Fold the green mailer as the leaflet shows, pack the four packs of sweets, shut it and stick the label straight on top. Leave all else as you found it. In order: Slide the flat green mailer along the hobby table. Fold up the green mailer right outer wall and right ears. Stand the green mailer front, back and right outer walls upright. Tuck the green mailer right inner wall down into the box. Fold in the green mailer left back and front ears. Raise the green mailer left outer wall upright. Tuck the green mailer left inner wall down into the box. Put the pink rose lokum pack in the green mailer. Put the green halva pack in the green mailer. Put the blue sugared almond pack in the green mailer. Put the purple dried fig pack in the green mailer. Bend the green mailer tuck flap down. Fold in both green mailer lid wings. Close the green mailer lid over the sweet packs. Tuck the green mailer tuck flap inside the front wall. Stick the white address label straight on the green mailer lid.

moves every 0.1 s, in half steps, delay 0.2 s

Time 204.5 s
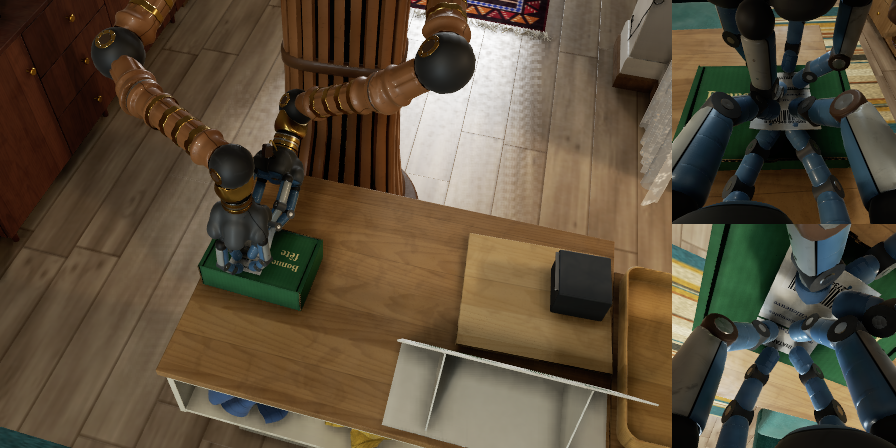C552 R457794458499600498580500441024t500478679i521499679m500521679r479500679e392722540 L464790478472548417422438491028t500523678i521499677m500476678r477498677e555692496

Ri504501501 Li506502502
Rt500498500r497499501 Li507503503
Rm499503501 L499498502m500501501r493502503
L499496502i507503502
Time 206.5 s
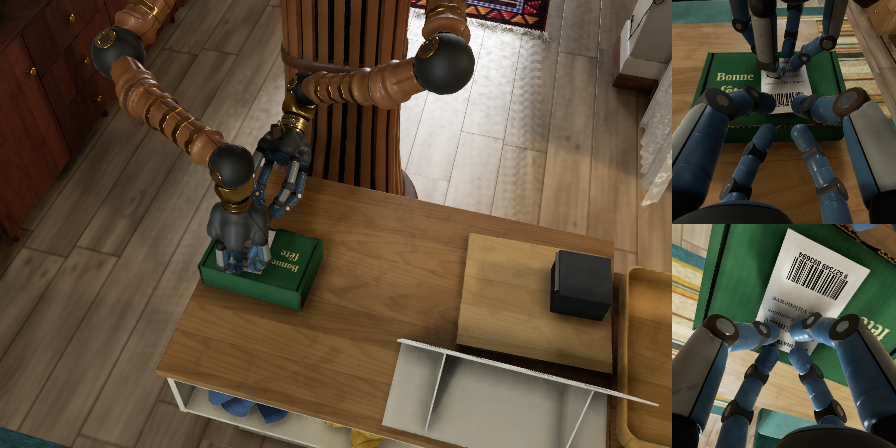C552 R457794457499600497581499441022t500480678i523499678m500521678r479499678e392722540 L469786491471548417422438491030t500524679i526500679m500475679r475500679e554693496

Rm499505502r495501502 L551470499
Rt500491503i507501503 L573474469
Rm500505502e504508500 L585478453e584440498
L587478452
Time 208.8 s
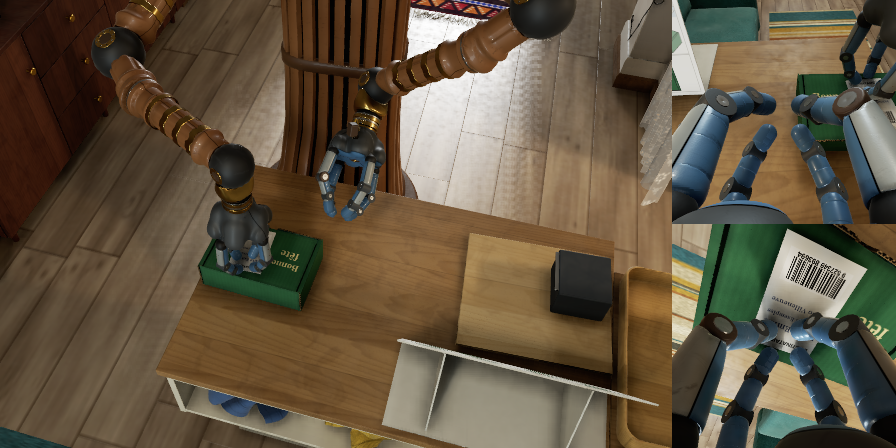C552 R457793458499600498580500441027t500477679i523501679m500524679r477501679e392722540 L508773475471548417422438491030t500524679i525500679m500475679r475500679e593666501

R506468525t500501499i498499499m500498499e489490504
R511474538t500504498i495498498m499496498e488498508
R514484546t500505498e487502510
R513494550
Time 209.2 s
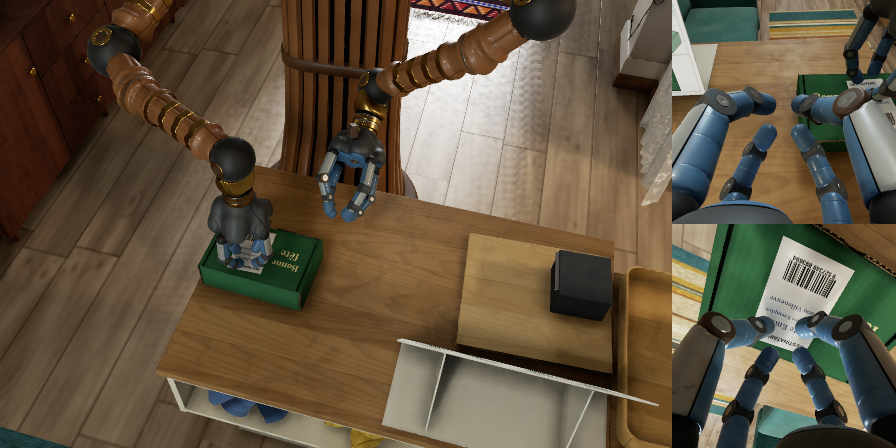C552 R459789461499600497580499441031t500474681i526502681m501525680r478500679e389720541 L508773475471548417422438491030t500524679i525500679m500475679r475500679e593665501

R516496549
R513504539
R508512526
R504520515
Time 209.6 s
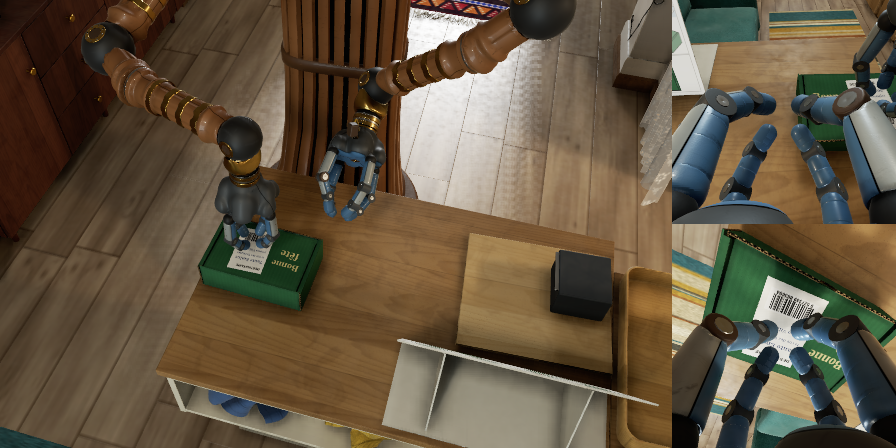C552 R462787471499600497581499441025t500478679i523501679m500523679r478500679e385722544 L508773475471548417422438491030t500524679i525500679m500475679r475500679e593666501

R501520507
R499520502
R499520502
R501520503
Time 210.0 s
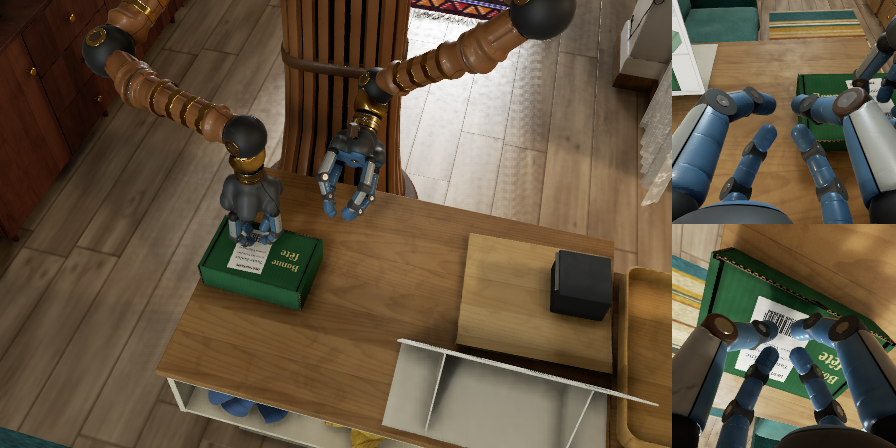C552 R462791473499600498580499441025t500478679i523500679m500523679r478500679e386725545 L508773475472548417422438491030t500524679i525500679m500475679r475500679e593666501

R501516503
R501514503
R499514502r499500500
R499508502i500499500
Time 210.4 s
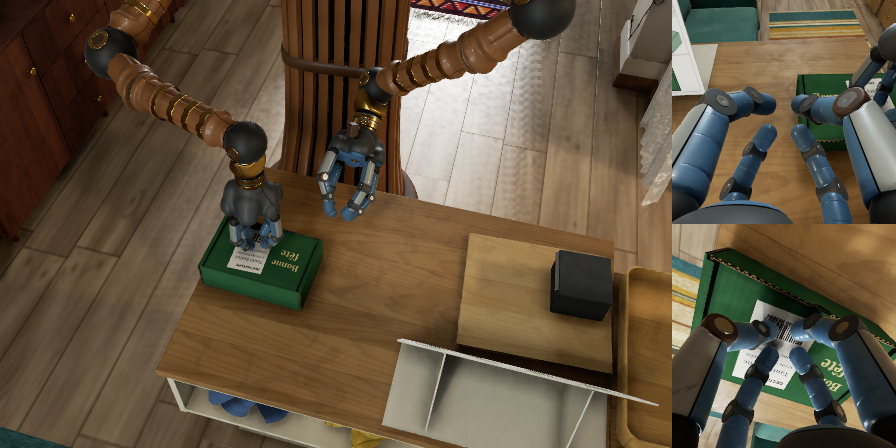C552 R462794473499600497580499441024t500478679i522500679m500522679r478500679e386726545 L508773475472548417422438491030t500524679i525500679m500475679r475500679e593666501

R499500502
R497480503
R493456506e491476496
R476440515e474468504
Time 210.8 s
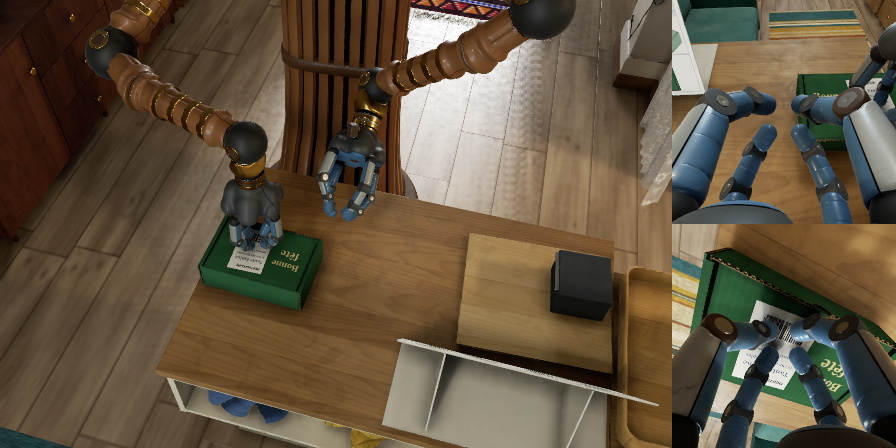C552 R462794473499600498581499441024t500478679i522500679m500522679r478500679e386725545 L508773475472548417422438491030t500524679i525500679m500475679r475500679e593666501

R453440527
R435444532
R428446534i500501500
R425448535e448476538
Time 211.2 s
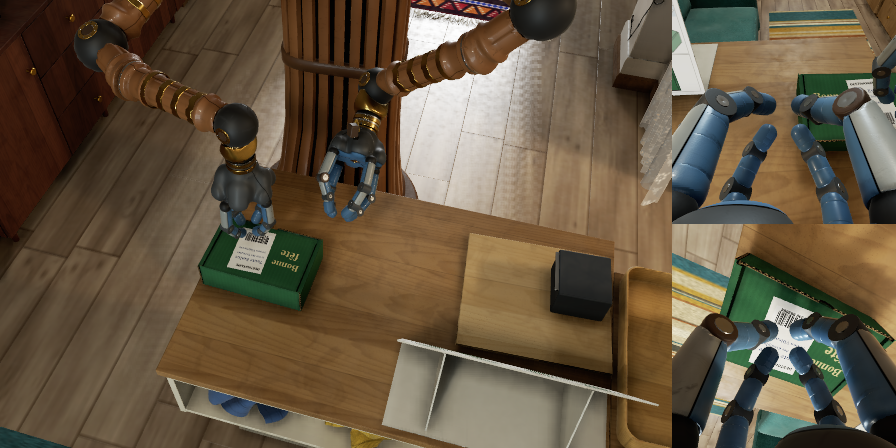C552 R455782477499600497580499441025t500478679i522499679m500522679r478500679e377720550 L508773475471548417422438491030t500524679i525500679m500475679r475500679e593666501

R427448535e450474539
R428448534e449468541
R428448534e445440539
R447462526e458446530
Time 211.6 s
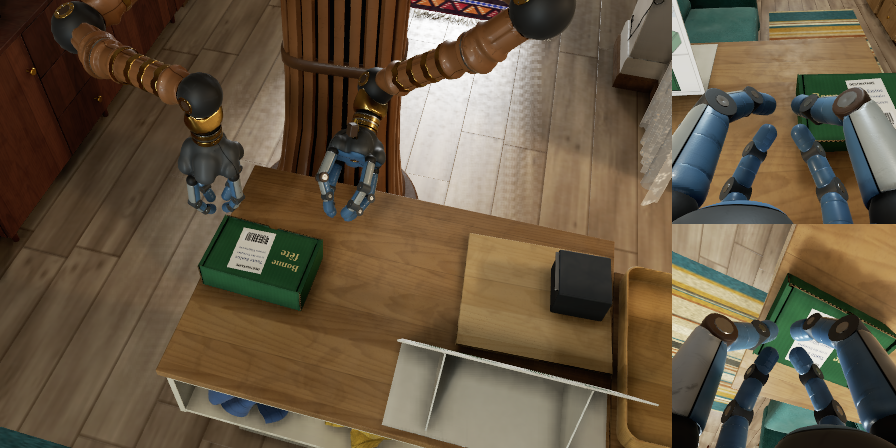C552 R439771484499600497581499441025t500478679i522500679m500522679r478500679e364714559 L508773475471548417422438491030t500524679i525500679m500475679r475500679e593666501

R476482514
hold
hold
hold
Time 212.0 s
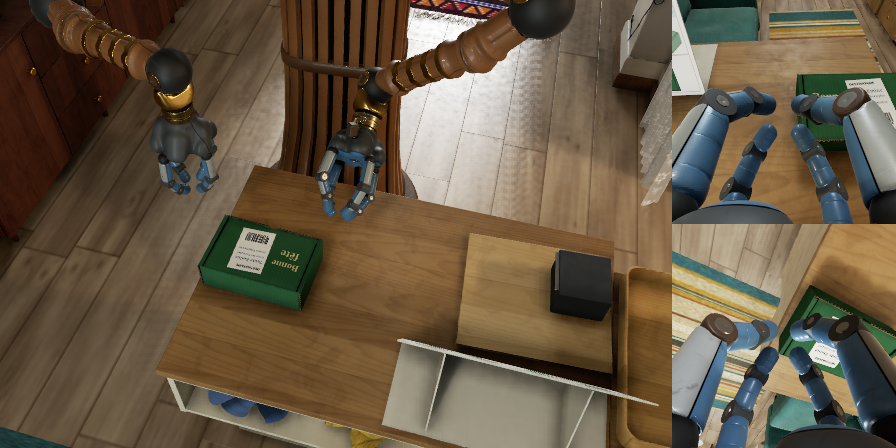C552 R430764488500600497581499441025t500478679i522500679m500522679r478500679e359707564 L508773475472548417422438491030t500524679i525500679m500475679r475500679e593666501

hold
hold
hold
hold
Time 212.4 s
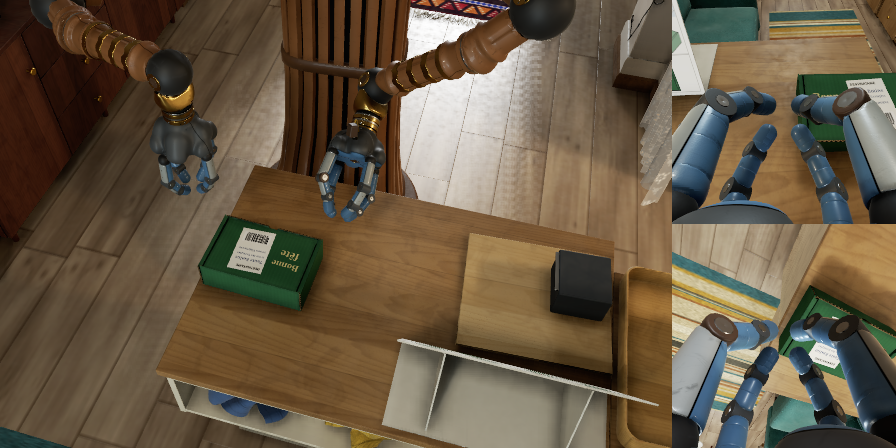C552 R430764488499600498581499441025t500478679i522500679m500522679r478500679e359707564 L508773475472548417422438491030t500524679i525500679m500475679r475500679e593666501

hold
hold
hold
hold
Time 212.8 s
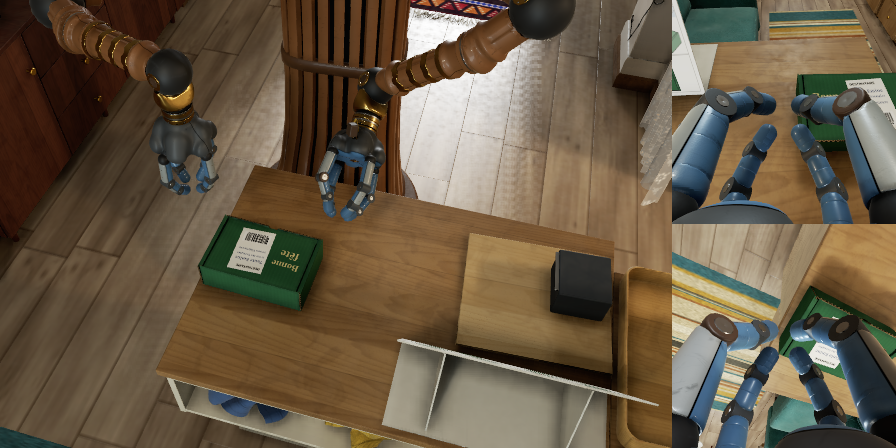C552 R430764488499600498580499441025t500478679i522500679m500522679r478500679e359707564 L508773475472548417422438491030t500524679i525500679m500475679r475500679e593666501

hold
hold
hold
hold
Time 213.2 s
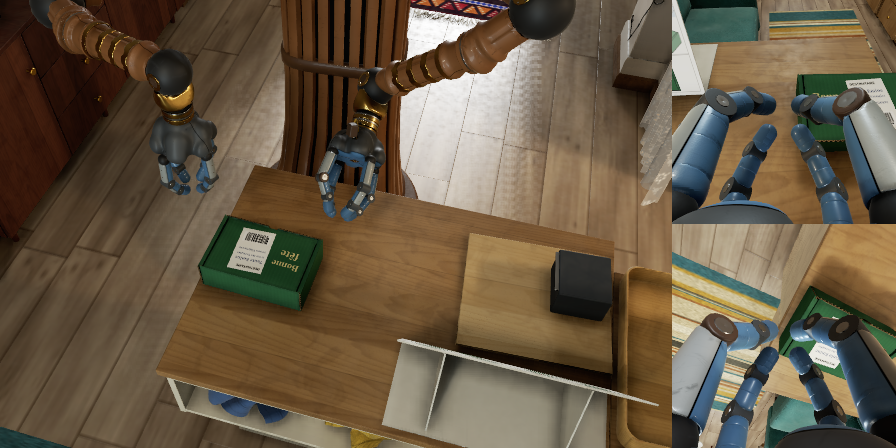C552 R430764488499600498580499441025t500478679i522500679m500522679r478500679e359707563 L508773475472548417422438491030t500524679i525500679m500475679r475500679e593666501

done
